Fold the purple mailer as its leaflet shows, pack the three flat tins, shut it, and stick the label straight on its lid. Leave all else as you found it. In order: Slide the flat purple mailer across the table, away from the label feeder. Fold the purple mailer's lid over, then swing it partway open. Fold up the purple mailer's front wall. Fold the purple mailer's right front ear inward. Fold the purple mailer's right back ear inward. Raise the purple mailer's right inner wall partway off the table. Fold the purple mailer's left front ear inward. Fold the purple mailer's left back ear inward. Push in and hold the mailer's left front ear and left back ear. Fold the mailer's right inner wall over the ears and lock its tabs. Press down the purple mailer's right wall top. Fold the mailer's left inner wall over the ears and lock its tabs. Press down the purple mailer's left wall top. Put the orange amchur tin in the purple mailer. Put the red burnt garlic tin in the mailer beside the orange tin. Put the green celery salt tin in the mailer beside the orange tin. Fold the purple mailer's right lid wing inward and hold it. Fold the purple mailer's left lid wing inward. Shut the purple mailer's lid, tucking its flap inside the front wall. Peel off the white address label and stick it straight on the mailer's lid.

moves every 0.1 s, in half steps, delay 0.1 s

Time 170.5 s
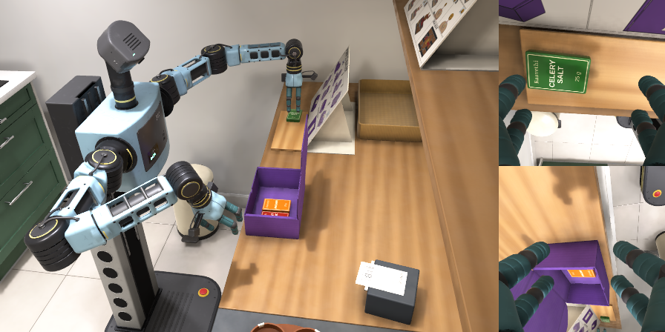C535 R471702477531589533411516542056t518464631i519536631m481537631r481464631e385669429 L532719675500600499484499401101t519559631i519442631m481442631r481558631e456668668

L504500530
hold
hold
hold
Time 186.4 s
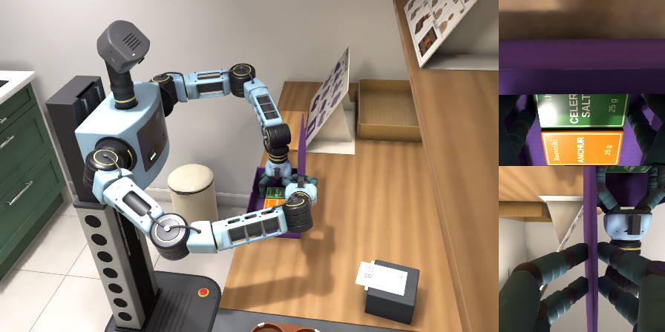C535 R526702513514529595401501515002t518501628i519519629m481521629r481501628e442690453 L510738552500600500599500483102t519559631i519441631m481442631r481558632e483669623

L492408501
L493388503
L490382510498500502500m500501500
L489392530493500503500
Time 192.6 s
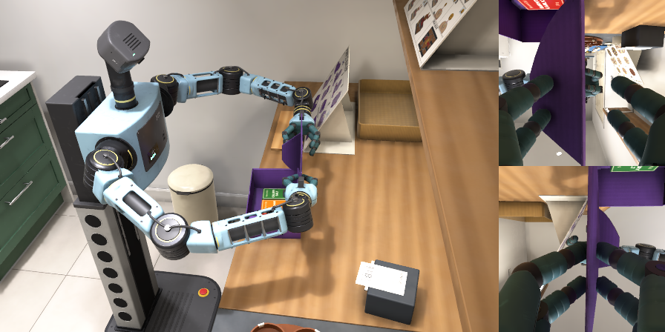C535 R526701513515529595401500515002t519500629i519518629m481519628r481500629e442690453 L528701557487529405599499486051t518534631i519467631m481460631r481534631e471683651

L499500496502500500500m500504500
Lm500505500
Lm500505500
L500500498500500500500m500506499
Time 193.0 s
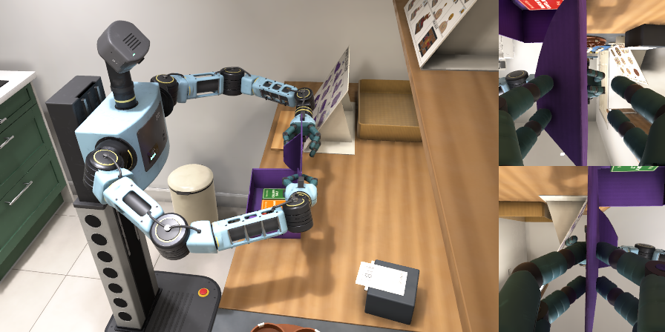C535 R526701513515529595401500515002t519500629i519518629m481519628r481500629e442690453 L528701557486529405599498485051t518534631i519467631m481462632r481534631e471682650

Lm500506499
Lm500507499
L493500495500496502500t500495500i500505500m500500499r500495500
L479498486501488506500m500499500
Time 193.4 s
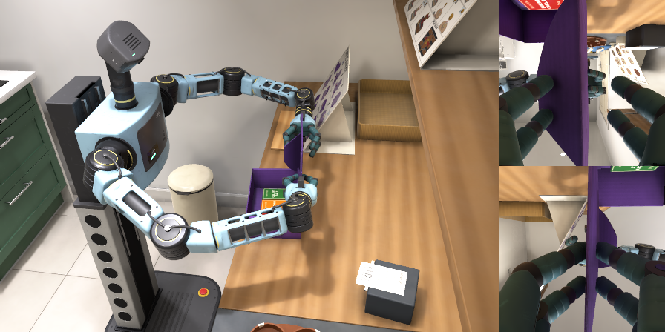C535 R526701513515529595401500515002t519500629i519518629m481519628r481499629e442690453 L528701557486529405599498485051t518534631i519467631m481464631r481534631e471683650

L472498479501486506500i500505500
L477498478t500495500i500505500r500495500
L490498479500494502500t500495500i500505500r500495500
L499500484i500505500r500495500e507494493
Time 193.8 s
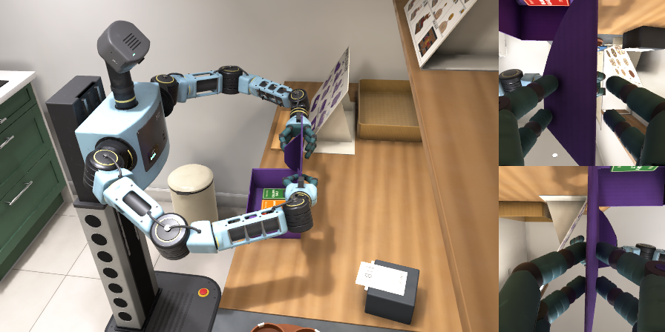C535 R526701513515529595401501515002t519500629i519518629m481519628r481499629e442690453 L525701554491529405600501491039t518528631i519472631m481462631r481528631e469682653

L503500485t500495500i500500499r500495500
L506500487t500495500i500499500r500495500
L508500488r500495500
L508500488t500495500r500495500
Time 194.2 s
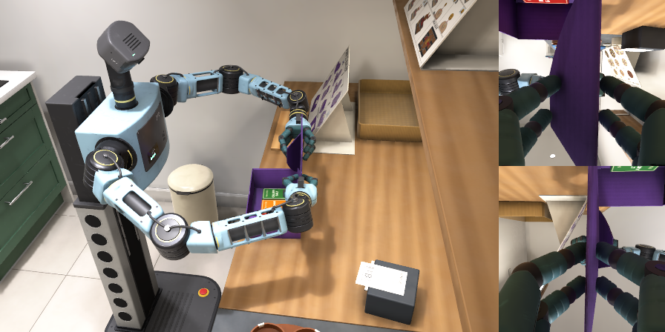C535 R526701513515529595401501515002t519500629i519518629m481519628r481499629e442690453 L526701552491529405600501492032t518522631i519473631m481463631r481523631e471681652

L509500492t500496500r500495500
L507500495t500495500r500495500
L507500497t500495500r500495500
L508500499t500496500r500495500
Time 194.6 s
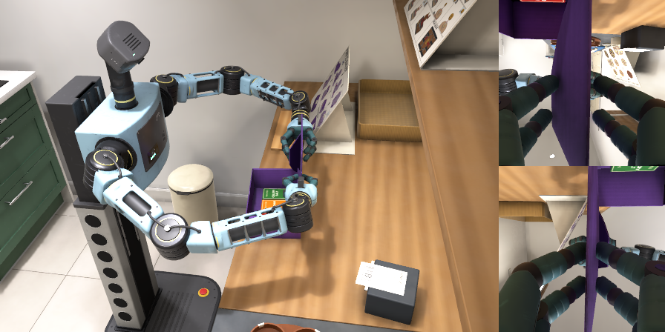C535 R526701513515529595401501515002t519500629i519518629m481519628r481499629e442690453 L527701551491529405600501491029t518516631i519472631m481463631r481517631e472682650

L508500499t500495500i500501500r500495500
L508500499t500495500i500501500r500495500
Li500501500r500495500
Lt500495500r500495500
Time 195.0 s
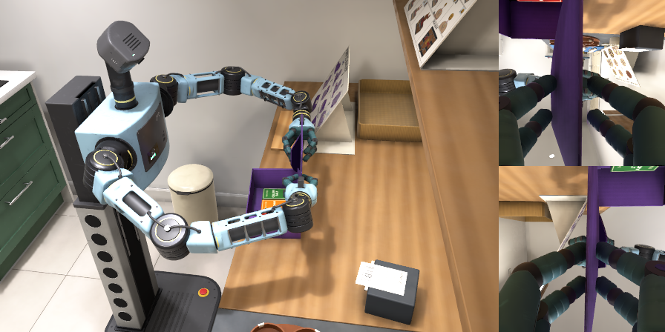C535 R526701513515529595401501515002t519500629i519518629m481519628r481499629e442690453 L528701550491529405600501491025t518511631i519470632m481463631r481512631e472682649

Lt500495500r500495500
Lt500495500i500501499r500495500
Lt501500500i500503499m500502500r500499500
Lt500496497i500513497m500512499r500492496
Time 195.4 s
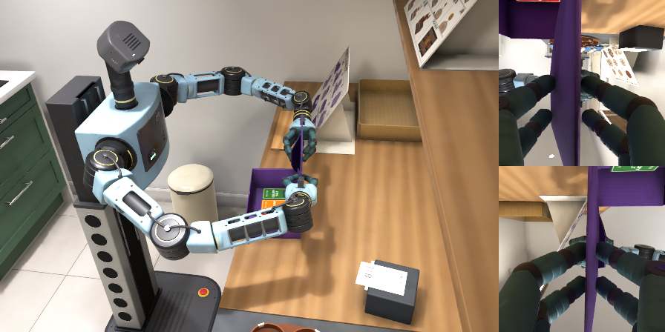C535 R526701513515529595401501515002t519500629i519518629m481519628r481499629e442690453 L529701550491529405600501492020t518505631i519469631m481463631r481506631e472682649

Lt500488492i500527492m500526494r500480488
Lt500486492i500529491m500528493r500478486
Lt500487492m500523493r500479486
L499500504t500489494i500520492m500517494r500480486
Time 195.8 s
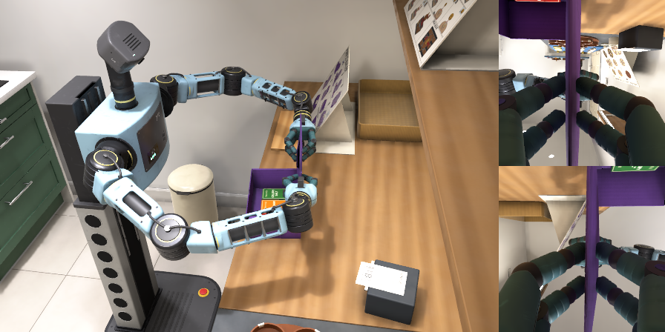C535 R526701514515529595401501515002t519500629i519518629m481519628r481499629e442690453 L529701550492529405600502492002t518500627i519481629m481479629r481500628e472682649

Lt500487492i500523489m500520492r500477483
Lt500486491i500525488m500521491r500477482
hold
Lt500487492r500477483
hold
Lt500490494i500519492m500517494r500482488
L493498507500496500500t500497498i500507498m500506498r500494496
L487498508500494500500t500501500i500499500m500499500r500501500
L484500511t500503500i500497500m500497500r500503500
L484502513t500504500i500495500m500495500r500504500
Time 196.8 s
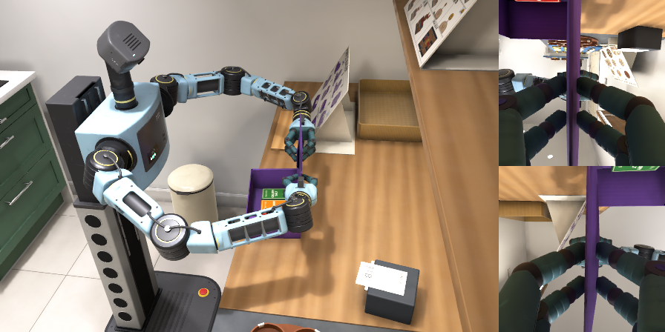C535 R526701514514529595401501515002t519500629i519518629m481519628r481499629e442690453 L528701551494529405600502494006t518502628i519480629m481479629r481502628e471681651

L485502517t500522502i500480501m500480502r500526501
L484502521t500533502i500472501m500468501r500539500
L486502531t500538500i500478501m500467499r500538499
L487502537t500520500i500491500m500472497r500519500
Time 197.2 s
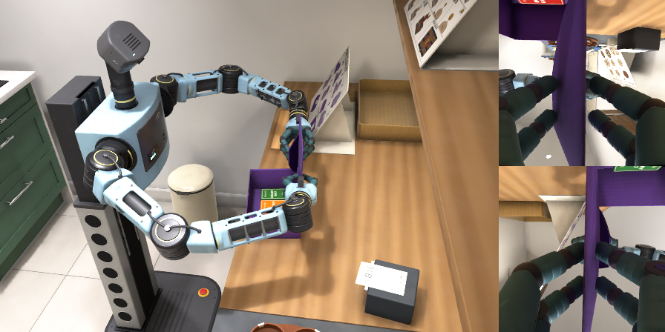C535 R526701514514529595401501515002t519499629i519518629m481519628r481499629e442690453 L526702554494529405600501495050t518527631i519461631m481457631r481528631e469681655

L490504547t500505501i500502501m500482497r500504501
R496506501500500498500 L492502554t500497501i500507500m500501500
R488506500499500486500 L496502566t500497501m500510502r500497501
R478506500497500474500 L497498572502500500500m500515503
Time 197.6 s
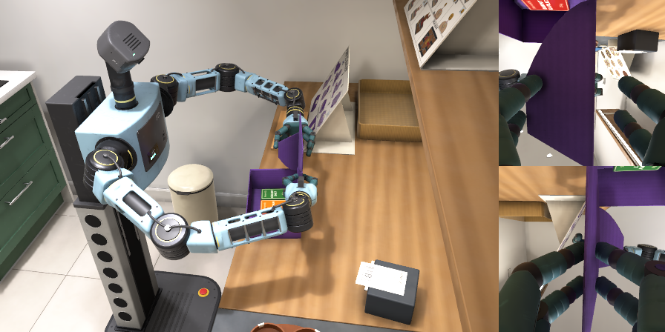C535 R526701514515529595401501515002t519499629i519518629m481519628r481499629e441690452 L524702561494529405600502495063t518539631i519459631m481438629r481539631e465681659

R470508502497500462500 L496482566510498498500i500502500m500512502
R466510502496500458500 L493464550522496496500m500511501
R464512501496500456500 L491444538533496494500m500510500
R464514501496500458500t500515491m500475485r500519488 L489434529541496492500m500511500
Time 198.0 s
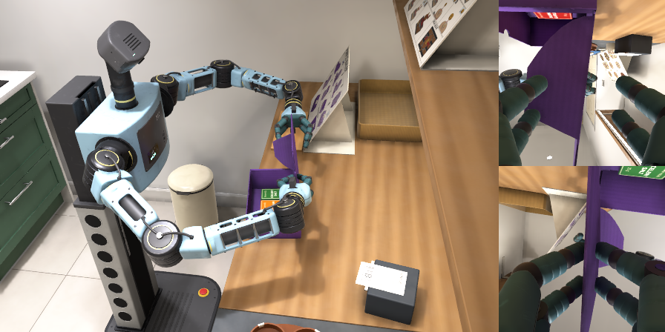C535 R522701514520527594403520515002t519499629i519518629m481518628r481498630e434694447 L524699571496535407600501496060t518538631i519462631m481453631r481538631e461677664

R466516502496500456500 L487430517545496489500
R466518502496498458500 L485430497546496487500
R468520502496498458500 L482436471546496485500
R470520502497498460500m500477487r500521487 L481440451545496481500e530440466
